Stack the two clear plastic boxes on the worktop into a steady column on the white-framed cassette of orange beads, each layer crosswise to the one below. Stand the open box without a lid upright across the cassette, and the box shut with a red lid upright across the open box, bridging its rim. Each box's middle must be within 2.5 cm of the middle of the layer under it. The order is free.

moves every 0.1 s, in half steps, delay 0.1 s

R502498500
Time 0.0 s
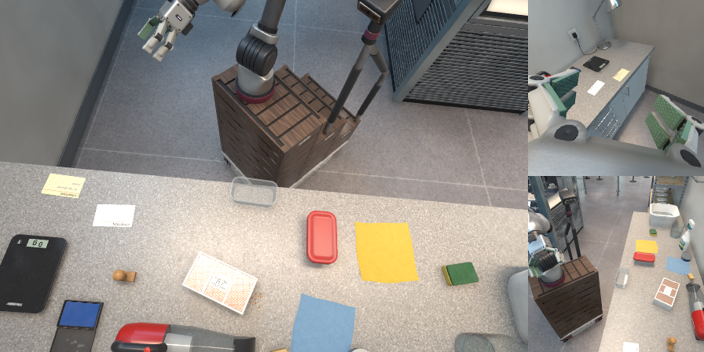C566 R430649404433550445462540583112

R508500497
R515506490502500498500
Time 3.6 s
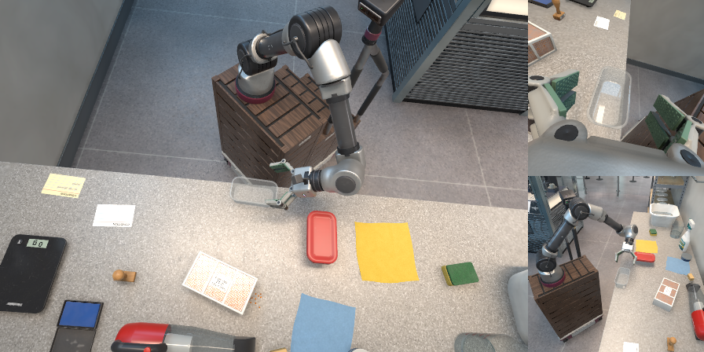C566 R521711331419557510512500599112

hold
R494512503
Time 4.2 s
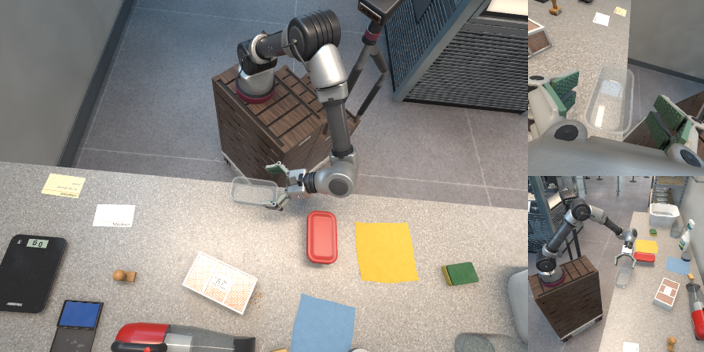C566 R517719332419557510512500599112

R446548510
R455534509
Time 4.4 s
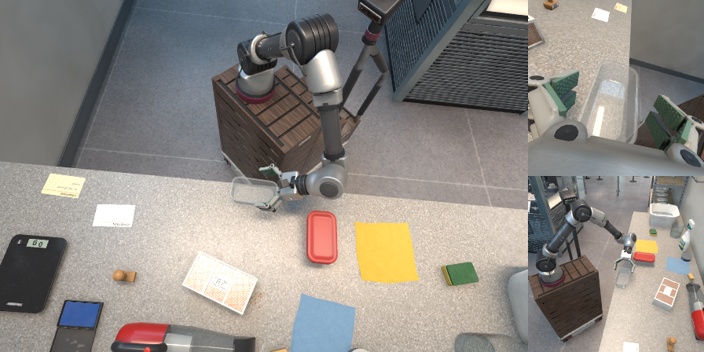C566 R511725332418557510512499599112

R469520506
R487508505
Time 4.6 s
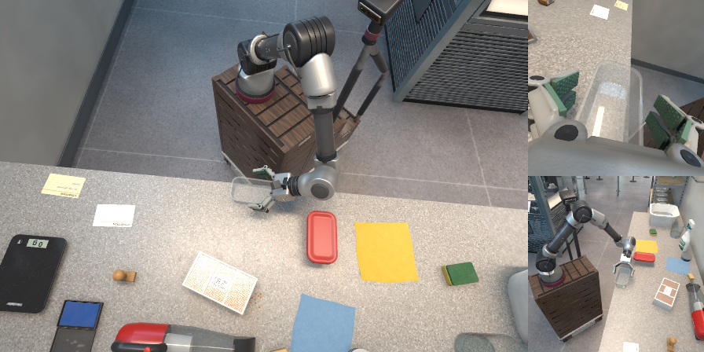C566 R507728333419557510512500599112

R496500503
hold
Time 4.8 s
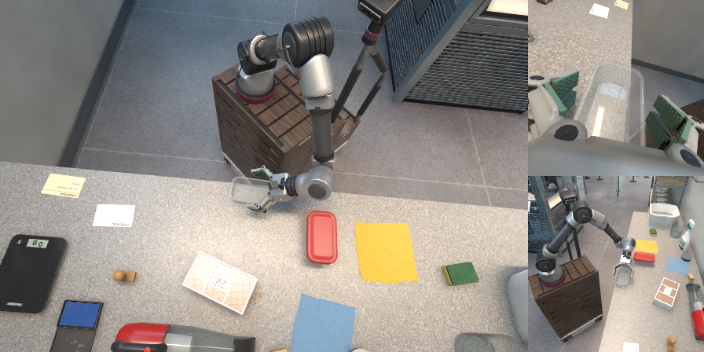C566 R506729333419557510512499599112

R500496502498500500475
hold
hold
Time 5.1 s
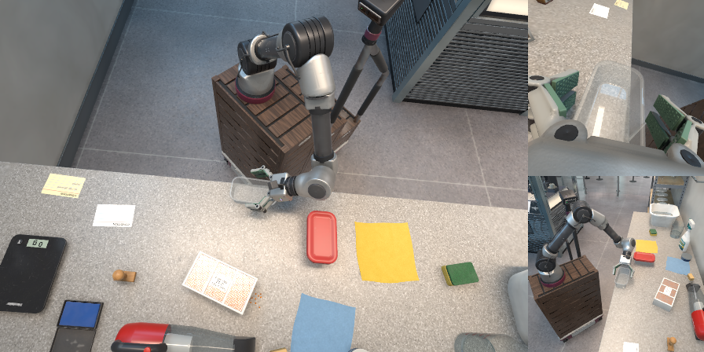C566 R506729333419557510512500599112

hold
hold
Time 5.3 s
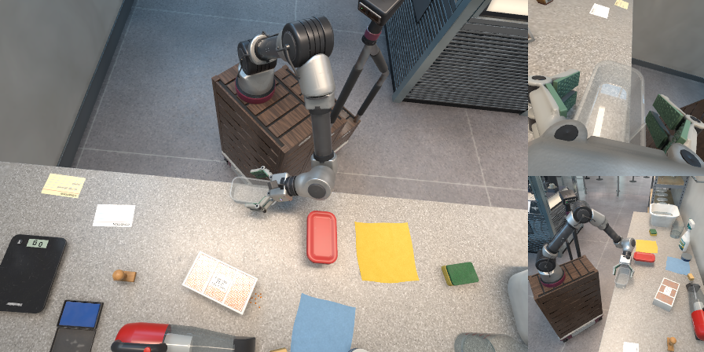C566 R506729333419557509512500599104

hold
hold
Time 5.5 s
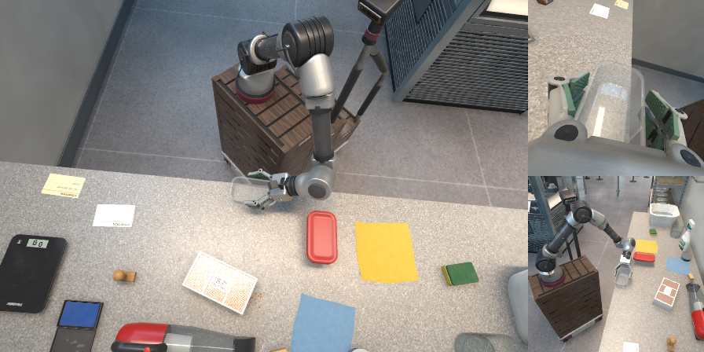C566 R506729333419557509512500599090

hold
R500484504
R500470502
R498454496500496500500
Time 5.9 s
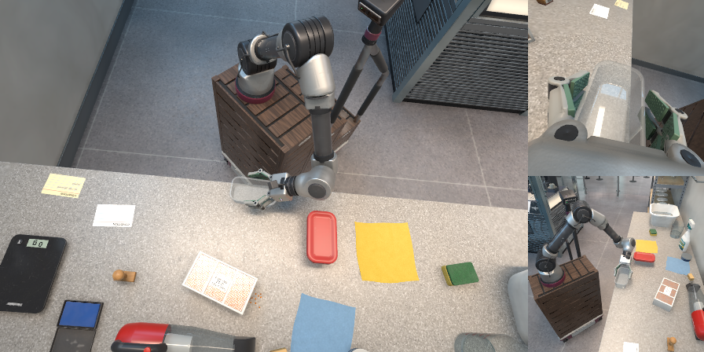C566 R506728333419557509512500599090

R495446487500492500500
R496452485500492500500
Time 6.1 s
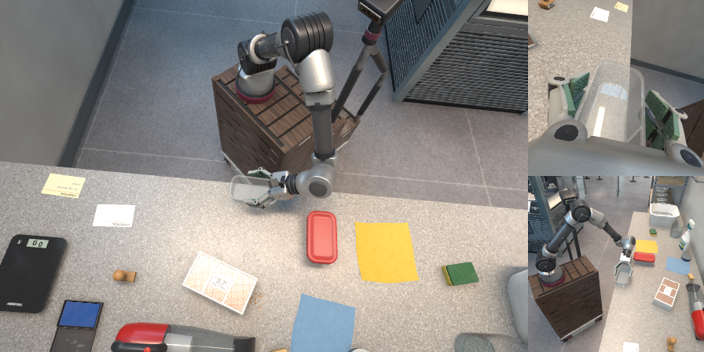C566 R506724332419557509511500599090

R495468489500494500500
R497484496
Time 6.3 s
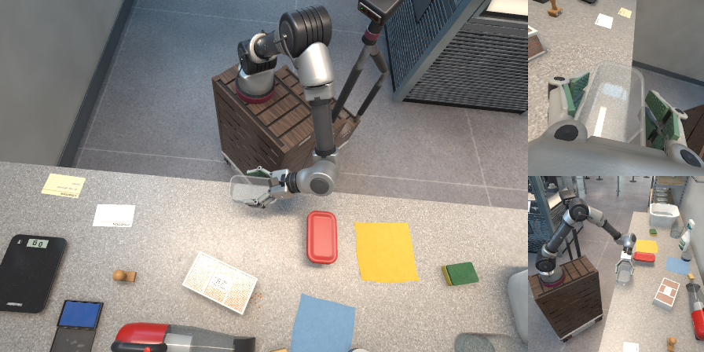C566 R505719331419558506508500600090

hold
R502496502
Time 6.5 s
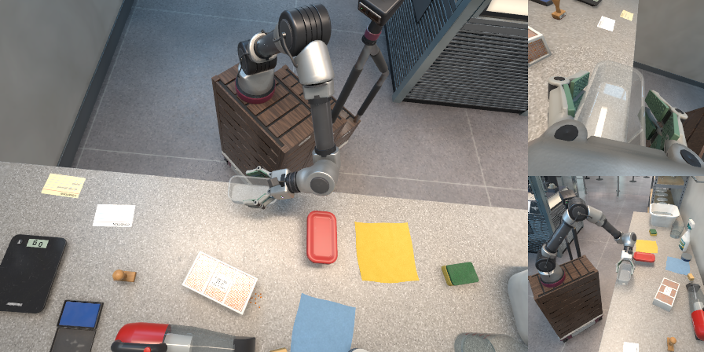C566 R505718330419558505506500600090

hold
hold
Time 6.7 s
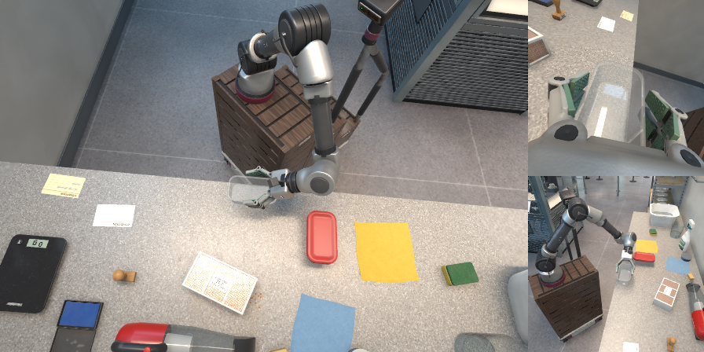C566 R505718330418558505506500600090

hold
R497486492500494500500
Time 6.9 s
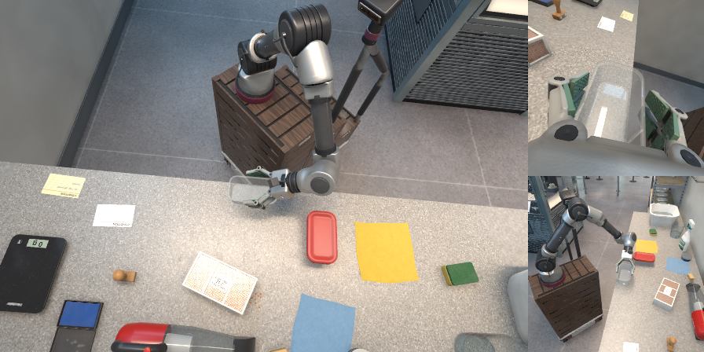C566 R505718330418558505506500600090

R491472477500488500500
R483462456500478500500
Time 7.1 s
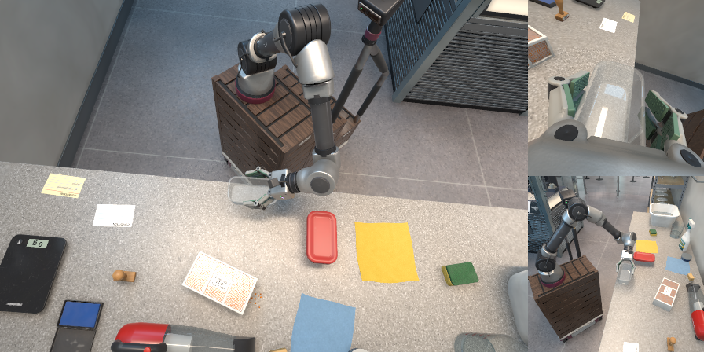C566 R504716328418558503503500600090

R477460437498468502500
R475464422498462502500
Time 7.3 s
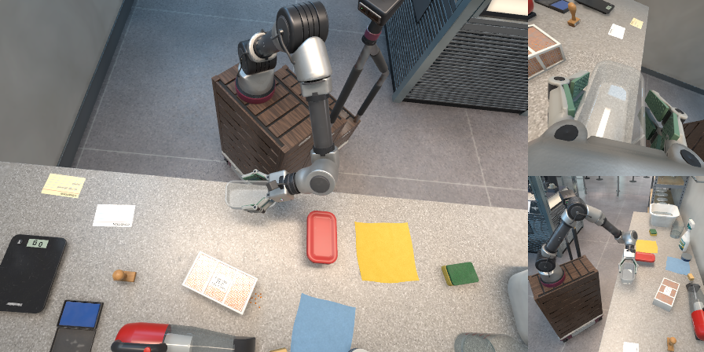C566 R502712322418558496495499600090

R474470418498460500500
R474476416498460500500
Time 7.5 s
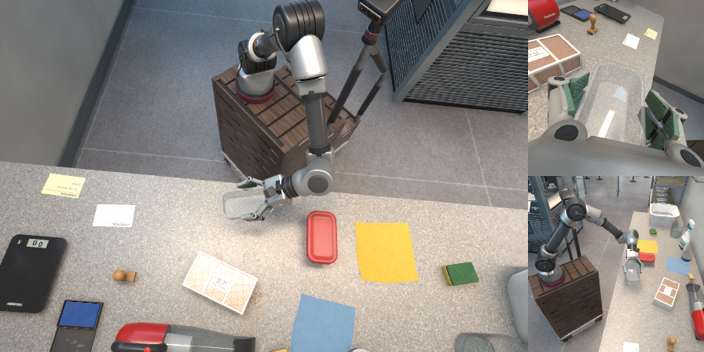C566 R500709314419557485481500598090

R474480416498458500500
R474486416498458500500
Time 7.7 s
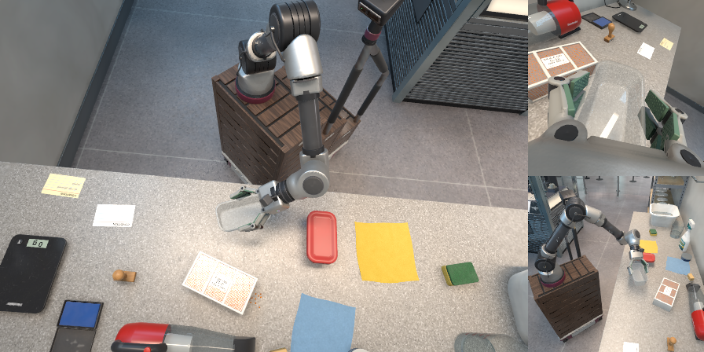C566 R497707305422558474468500595090

R474490416498458500500
R474492416498458500500
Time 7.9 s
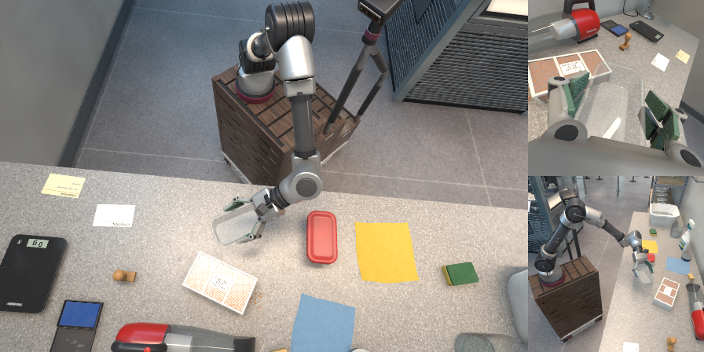C566 R494707296427558463455500589090

R474494416498458500500
R474496416498458500500
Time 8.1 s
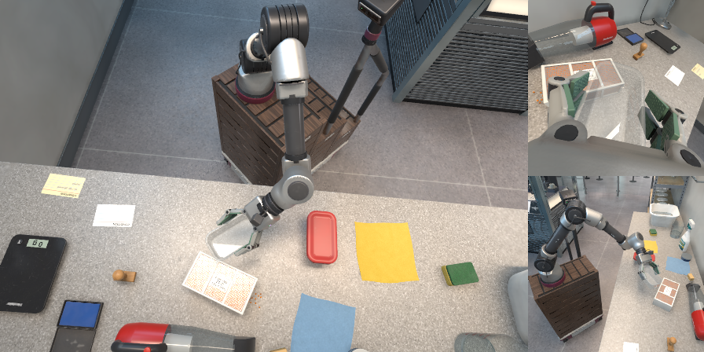C566 R492706287433558453442500582090

R474498416498458500500
R474502418498458500500
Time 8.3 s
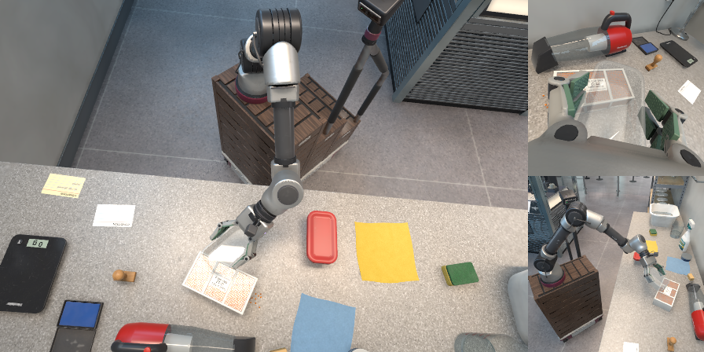C566 R489706277441558444431500572090

R475504420498458500500
R478512431498464500500
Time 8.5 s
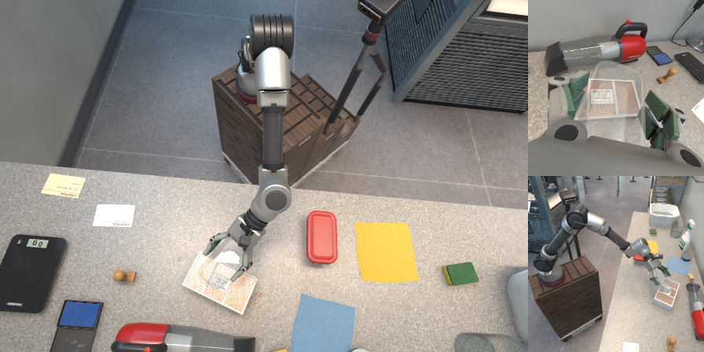C566 R486707269449558436421500562090

R482516446498470500500
R488522464500480500500
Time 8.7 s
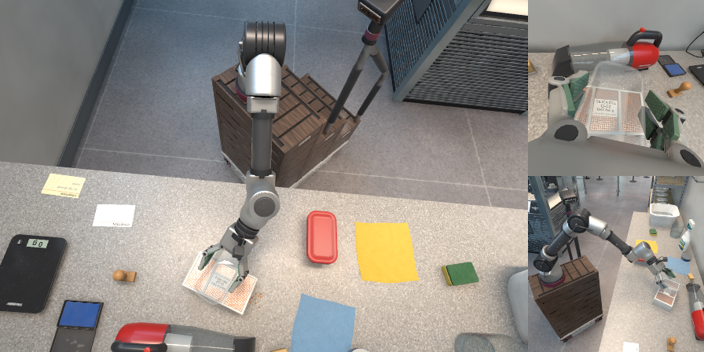C566 R484709261457557430415500552090

R492522481500488500500
R499518494
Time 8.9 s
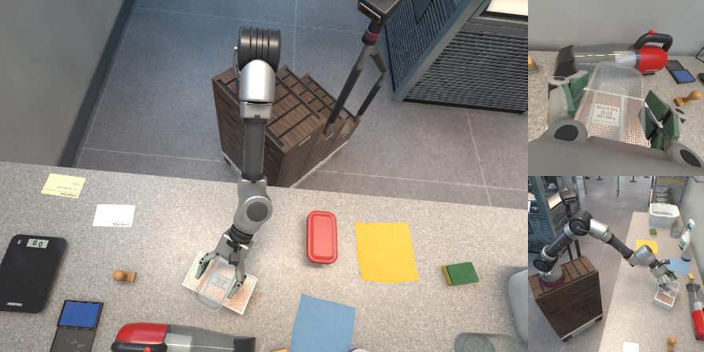C566 R483711258462558428411500546090

R498510502
R500504504
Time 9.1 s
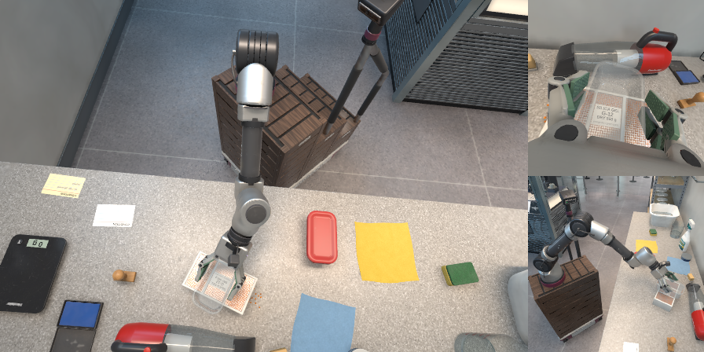C566 R483713257463557427411500545090

hold
hold
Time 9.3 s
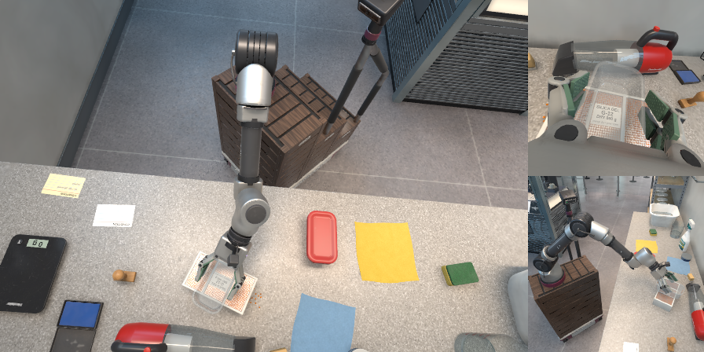C566 R483714257463557427411500545090

hold
hold
R502498502
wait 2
R502498502
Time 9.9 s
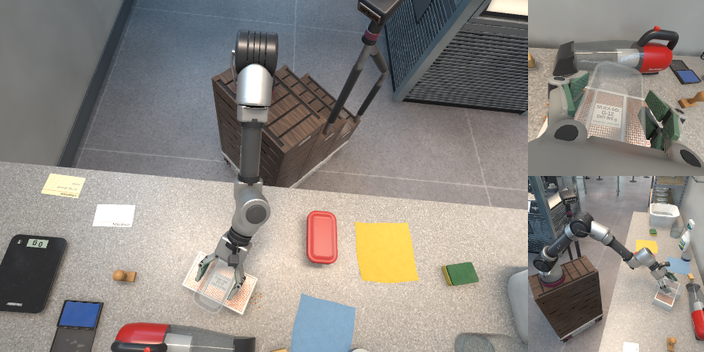C566 R483714257463557427411500545090

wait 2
R502498504500500500522
hold
R500498502
R500498502
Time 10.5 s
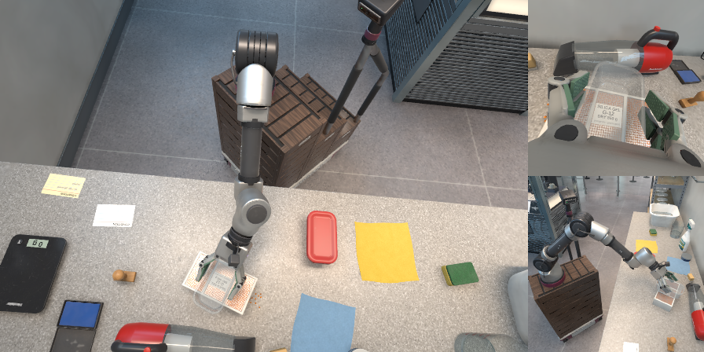C566 R483714257463557427411500545090

hold
hold
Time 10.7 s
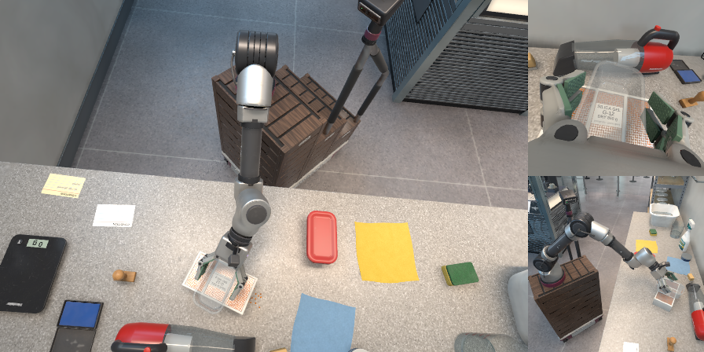C566 R483715257463557427411500545108

hold
hold
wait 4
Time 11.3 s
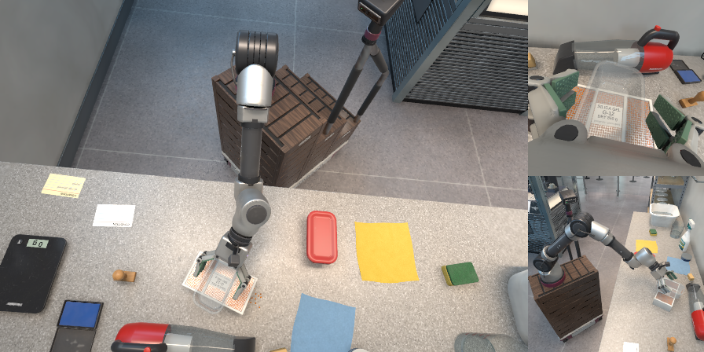C566 R483714257463557427411500545112

R500494504
hold
hold
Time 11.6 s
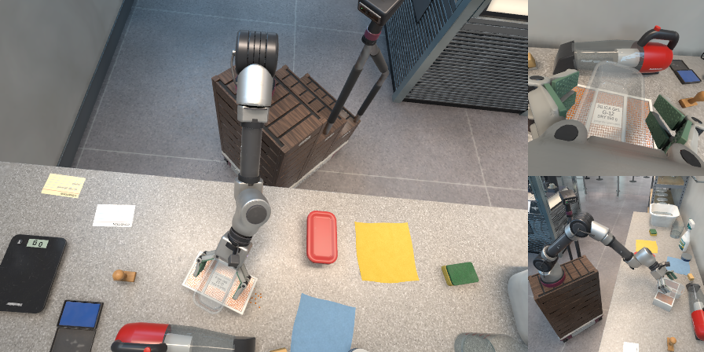C566 R483714257463557427411500545112

hold
R503484508
R508468517
